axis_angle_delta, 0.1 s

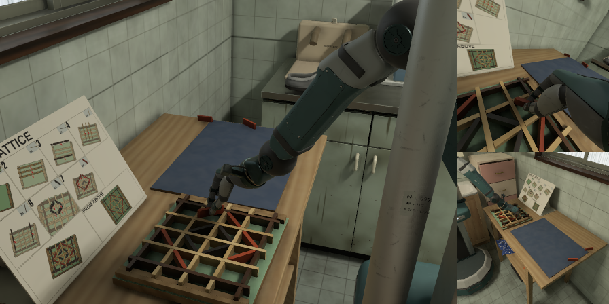R 301 534 59, -22 38 -90, 84 55 3, 0, tips 15 38 124, 16 56 126, 5 42 63. Base. Camera -554 233 662, 85 26 -45, 30 -95 1

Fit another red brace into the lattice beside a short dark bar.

position: 0.0 0.0 -0.6; rotation: 0.16 0.66 0.74 0.1; thumb: 0.1 1.0 -0.3; index: 0.2 -1.0 -0.3; middle: 0.0 0.0 0.0
base: 0.0 0.0 0.0
